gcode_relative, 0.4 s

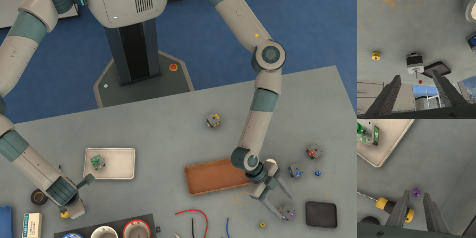R 691 -372 849, 0 0 -100, 98 21 0, 32. L 905 311 874, 60 44 -67, -59 81 0, 72. Base. Camera 1046 -113 2270, -37 11 -92, 30 95 0

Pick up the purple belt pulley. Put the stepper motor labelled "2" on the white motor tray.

T1 G91 G1 X0.5 Y-1.2 Z-23.2
T2 G91 G1 X16.1 Y10.2 Z-35.9 A0.0 B0.3 C-0.3 S72.2
